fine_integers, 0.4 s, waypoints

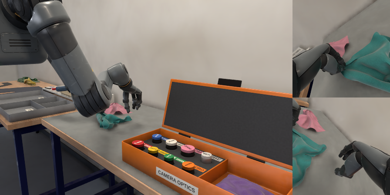R 550 -24 102, 5 1 -100, 97 24 5, 40, tips 17 19 123, 26 75 125, 6 75 124, -13 40 66. L 540 236 39, 1 -1 -100, -98 -21 -1, 0, tips 16 -39 124, 24 -48 123, 6 -50 125, -14 -43 56. Camera -159 -885 397, 67 71 -21, 73 -68 0
54968,-2369,10185,19170,24499,659,3996,1672,1886,12339,2613,7532,12453,560,7531,12440,-1310,4011,6630,54012,23553,3922,-24463,19700,-143,0,1626,-3891,12358,2360,-4827,12345,560,-5022,12538,-1360,-4322,5615

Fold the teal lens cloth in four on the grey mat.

55343,-958,10020,19627,24187,547,4029,1682,1810,12340,2656,7532,12452,560,7535,12436,-1341,3984,6600,54049,26682,3909,-24261,19959,-148,0,1846,-5669,11691,2279,-4223,12121,560,-4003,12002,-1338,-4264,5642
